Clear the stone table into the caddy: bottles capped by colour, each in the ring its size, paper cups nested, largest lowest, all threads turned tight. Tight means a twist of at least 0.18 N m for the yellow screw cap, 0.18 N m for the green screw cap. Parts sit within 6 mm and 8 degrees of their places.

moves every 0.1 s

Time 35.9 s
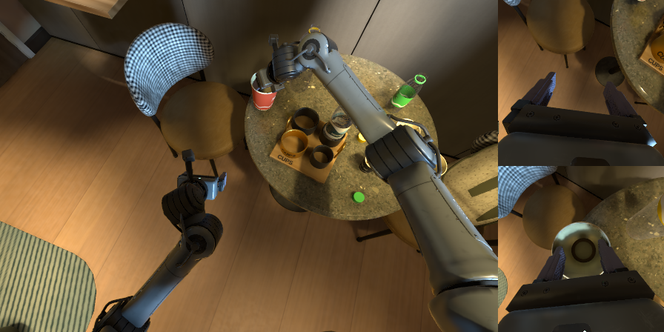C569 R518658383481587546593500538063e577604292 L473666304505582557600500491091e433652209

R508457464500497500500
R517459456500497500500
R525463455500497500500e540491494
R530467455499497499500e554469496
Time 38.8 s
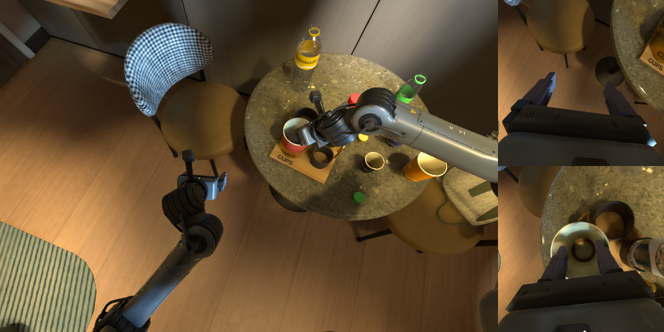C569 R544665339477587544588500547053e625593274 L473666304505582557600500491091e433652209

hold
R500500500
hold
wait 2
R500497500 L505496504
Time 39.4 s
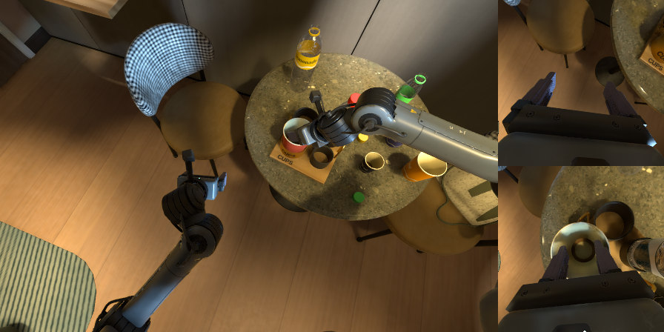C569 R544665339477587544589500547050e625593274 L473666304505582557600500491091e433652209

R500493500500500500488 L510491510
R500487501 L515482518
R500481500 L521473524
R502471494 L522463530
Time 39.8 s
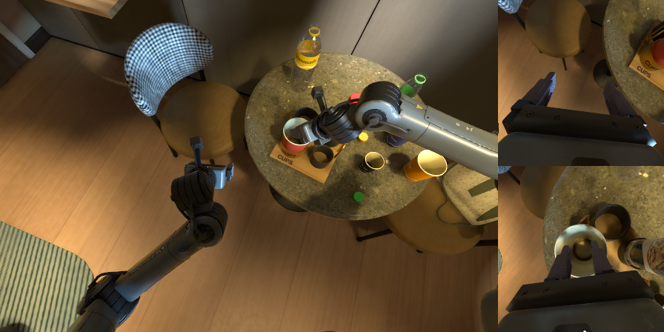C569 R544659339477587544589500547038e625591275 L479659311505582557600500491091e427646227

R503464486 L521455533
R504465482 L518456529
R504472481 L514463524
R502481484 L510474517
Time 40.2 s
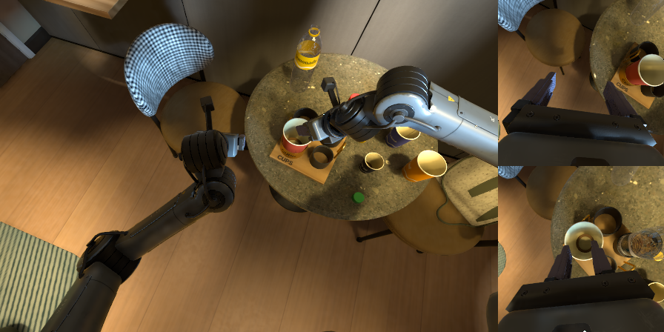C569 R545646333477587544589500546038e629585273 L486642322505582557600500491091e430634247

R501489491 L507484510
R500495496 L503493505
hold
hold
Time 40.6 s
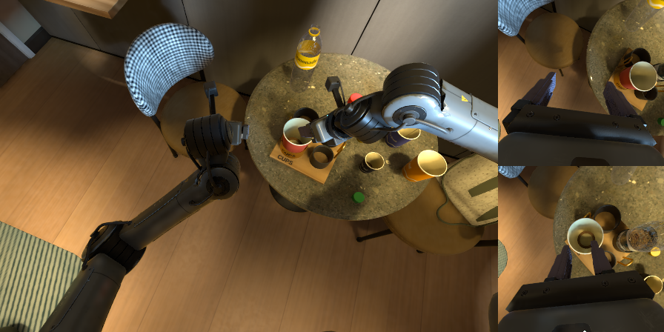C569 R545641329477587544589500546038e629584273 L489636327505582557600500491091e433632250

hold
hold
B500500494
B500500482
B500500470
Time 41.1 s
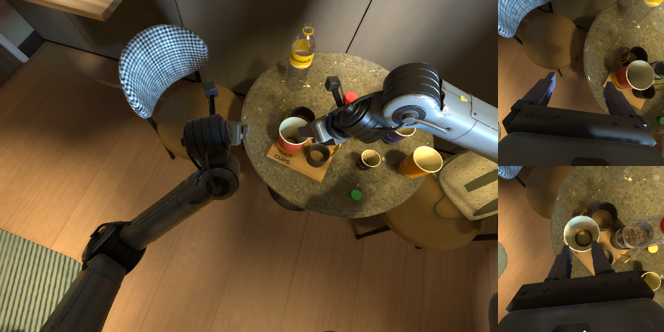C569 R545641329477587544589500547038e628584274 L489636327505582557600500491091e432632249

B500500459
L501500500 B500500449
B500500440
B500500433
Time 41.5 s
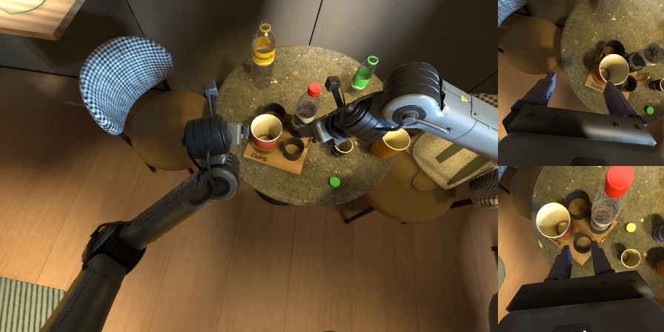C569 R545641329477587544589500546038e627584276 L489636327505582557600500491091e431632248

B500500429
B500500426
B500500425
B500500426
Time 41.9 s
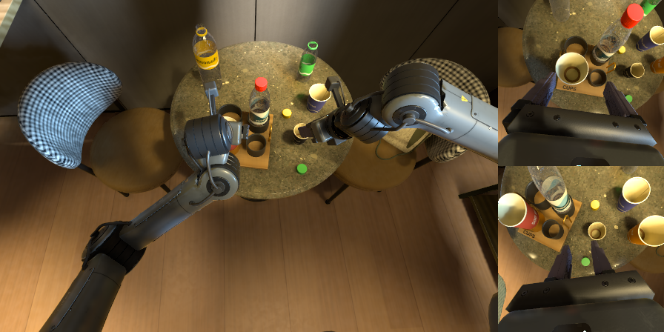C569 R545641329477587544589500547038e627584276 L489636327505582557600500491091e431632248

B500500430
B500500435
B500500443
B500500452
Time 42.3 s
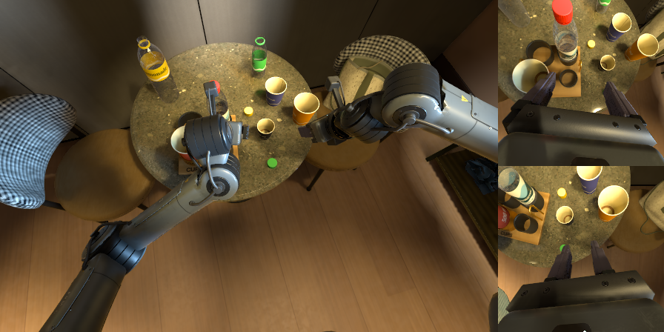C569 R545641329477587544589500547038e628584275 L489636327505582557600500491091e432632249

B500500462
B500500473
B500500485
hold
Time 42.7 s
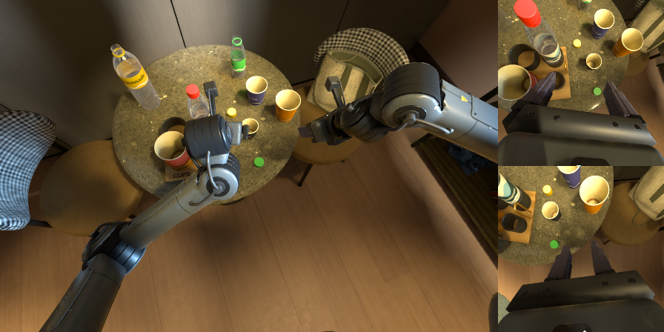C569 R545641329477587544588500547038e629584273 L489636327505582557600500491091e433632250

hold
hold
hold
hold
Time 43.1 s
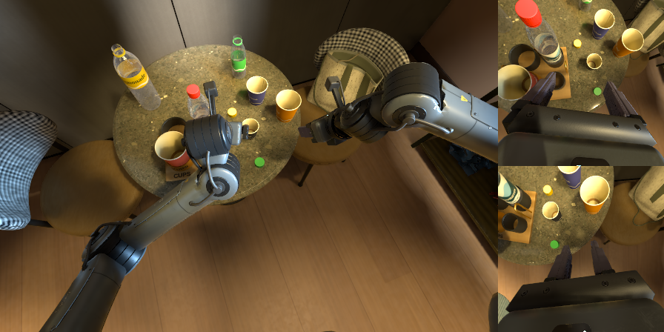C569 R545641329477587544589500547038e629584273 L489636327505582557600500491091e433632250

L499500500500505503500
L498500501501511508500
L496500501501520514500
L493500502502529520500
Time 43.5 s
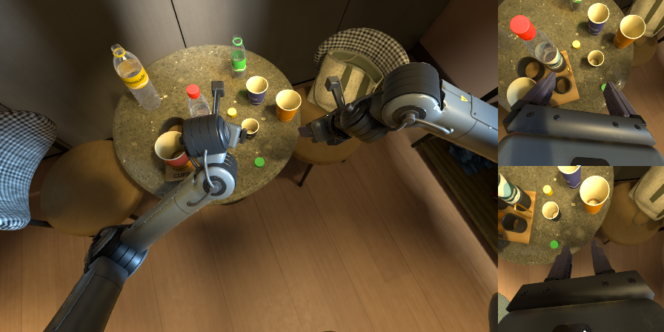C569 R545641329477587544589500547038e629584273 L487636327505582557593516468091e433634248

L490501504504535526500
L488501505506539531500
L485501506507541533500
L483501507507540534500
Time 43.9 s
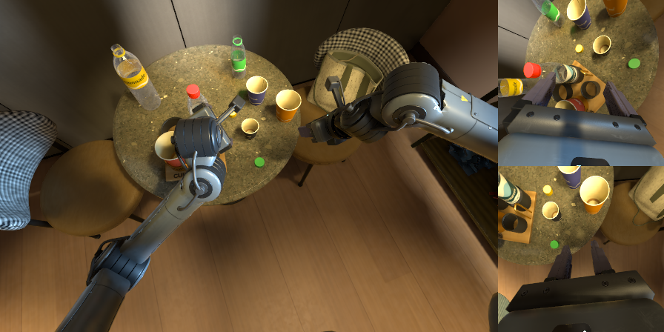C569 R545641329477587544589500547038e629584273 L482637329502579562543555428091e433639242

L481502508507539535500
L478502509507538536500
L476502509506538537500
L474503510505537538500
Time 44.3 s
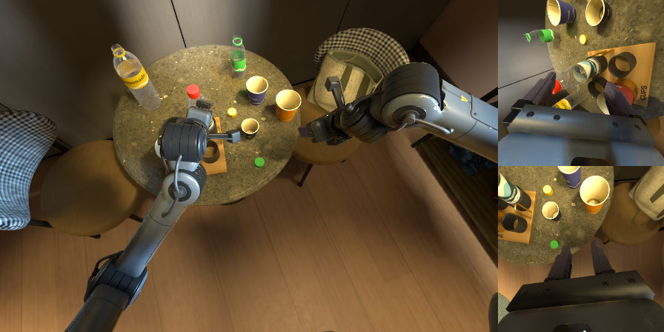C569 R545641329477587544589500547038e629584273 L472638334498572569464564432091e432644233

L472504512504536539500
L470504512504535540500
L469504513504534540500
L468504513503533541500
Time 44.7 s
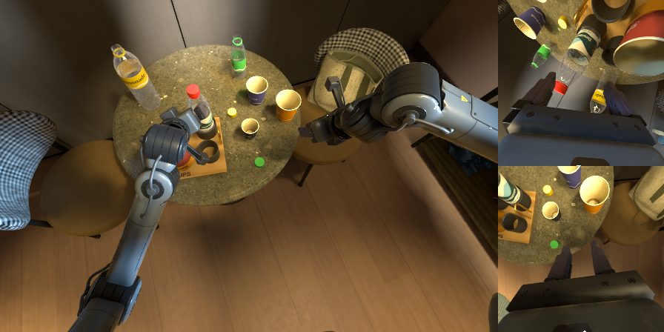C569 R545641329477587544589500547038e629584273 L458639339494566575408525471091e429646226

L467504514502532542500
L467503514502531543500
L467503514501530543500e451478503
L467504515500529544500e445469506
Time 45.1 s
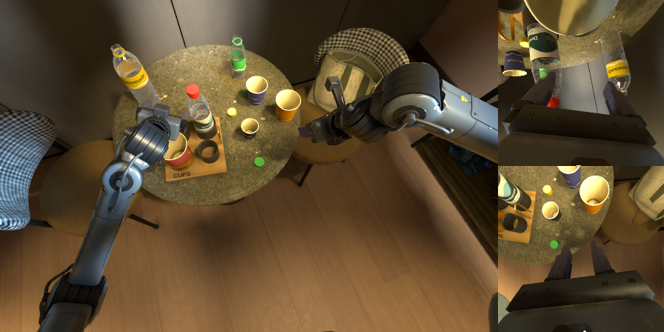C569 R545641329477587544589500547038e629584273 L444641346489558581410460517091e412641226

L468503516500528544500e447463507
L470504515500527545500
L471504515499526546500
L471503515498525546500
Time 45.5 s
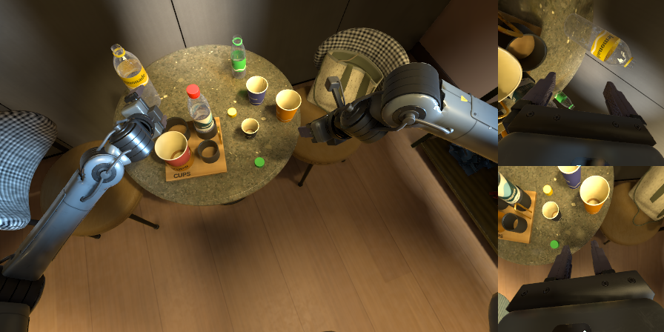C569 R545642329477587544589500547038e629584273 L430643353485550586470415544091e391622229

L474503515497524546500
L476503515497523547500
L478502515497522548500
L481502515497521549500
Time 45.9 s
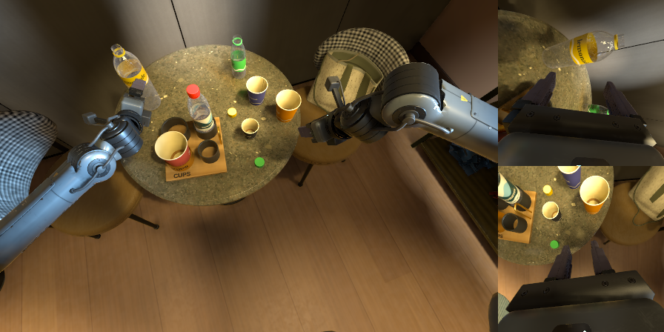C569 R545642329477587544589500547038e629584273 L420644359482542589548425545091e383608234

L483502516496520549500
L485502516495518548500
L488502514496515544500
L491503512496512538500
